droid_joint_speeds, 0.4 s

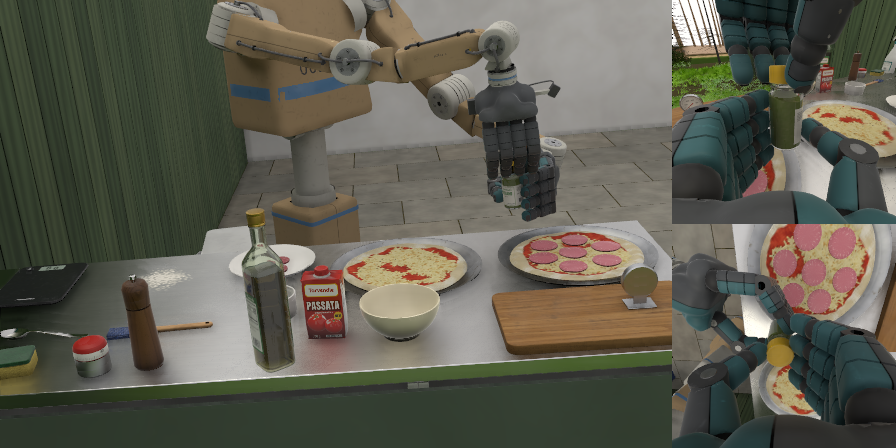R joints 76 -1 31 17 -100 67, 694 -8 209, 1 10 -100, 70 -71 -7, 28, tips 0 -35 179, 43 18 183, 14 18 183, -14 18 183, -43 18 183. L joints 42 10 33 104 -70 -18, 688 14 126, 30 -95 -6, -95 -30 -2, 35, tips 0 34 180, 43 -27 183, 14 -27 183, -14 -27 183, -43 -27 183. Torso joints 669. Camera 1755 -1454 741, -71 62 -34, 68 73 -10

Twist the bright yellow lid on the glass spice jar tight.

[-0.01, 0.00, 0.02, 0.00, -0.01, 0.56, 0.92, 0.000, 0.000, 0.000, 0.000, 0.000, 0.000, 0.000, 0.000, 0.000, 0.000, 0.000, 0.000, 0.000, 0.000, 0.000, 0.00, 0.00, 0.00, 0.00, 0.00, 0.00, 0.87, 0.000, 0.000, 0.000, 0.000, 0.000, 0.000, 0.000, 0.000, 0.000, 0.000, 0.000, 0.000, 0.000, 0.000, 0.000, 0.000]
